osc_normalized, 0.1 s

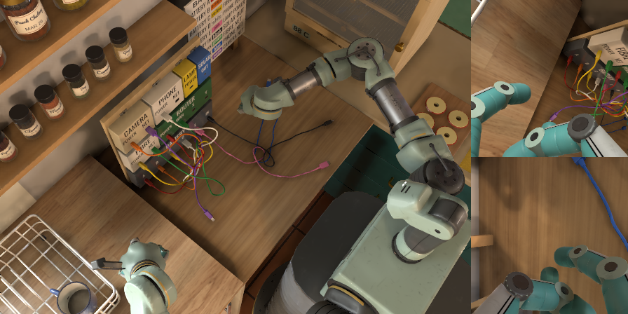R 624 -248 93, 51 -32 -80, -66 44 -61, 21, tips 0 28 102, 12 7 147, -11 7 146. L 485 338 298, 58 -27 -77, 70 -32 64, 41, tips 0 -29 102, 24 -14 147, -25 -14 146. Base. Camera 148 435 1333, 27 -36 -89, -77 -64 2

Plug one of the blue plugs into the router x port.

[-0.015, -0.117, -0.039, -0.009, -0.009, -0.112, 0.71, 0.000, 0.000, 0.000, 0.000, 0.000, 0.000, 0.000, 0.000, 0.000, 0.000, 0.000, 0.000, 0.000, 0.000, 0.000, 0.42, 0.000, 0.000, 0.000, 0.000, 0.000, 0.000, 0.000, 0.000, 0.000, 0.000, 0.000, 0.000]
